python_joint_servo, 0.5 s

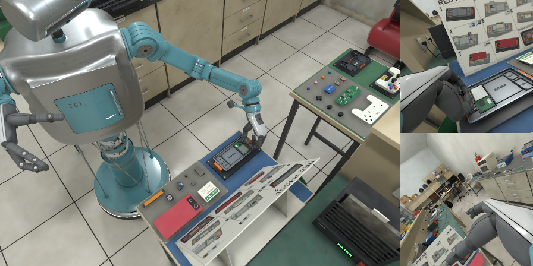R joints 85 35 -40 141 45 -98 148, 448 -67 428, 47 85 -23, 84 -51 -19, 96, tips 15 -12 123, 21 106 124, 4 106 125. L joints -4 42 32 98 65 -66 5, 435 501 21, 16 -39 -91, -95 -30 -4, 0, tips 18 -38 106, 19 -51 108, 6 -44 74. Torso joints 310. Base. Camera 907 107 930, -54 22 -81, 40 91 -2
right.servo_j([1.475, 0.608, -0.693, 2.461, 0.791, -1.708, 2.578])
right.gripper.move(0.096)
right.move_thumb(0.015, -0.012, 0.123)
right.move_index(0.021, 0.106, 0.124)
right.move_middle(0.004, 0.106, 0.125)
left.servo_j([-0.071, 0.730, 0.559, 1.702, 1.142, -1.149, 0.090])
left.gripper.move(0.000)
left.move_thumb(0.018, -0.038, 0.106)
left.move_index(0.019, -0.051, 0.108)
left.move_middle(0.006, -0.044, 0.074)
torso.move(0.310)
base.move(0.000, 0.000, 0.000)

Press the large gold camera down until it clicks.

right.servo_j([1.477, 0.604, -0.698, 2.455, 0.788, -1.707, 2.576])
left.servo_j([-0.069, 0.724, 0.546, 1.699, 1.134, -1.143, 0.092])
left.move_thumb(0.017, -0.037, 0.106)
left.move_index(0.019, -0.056, 0.108)
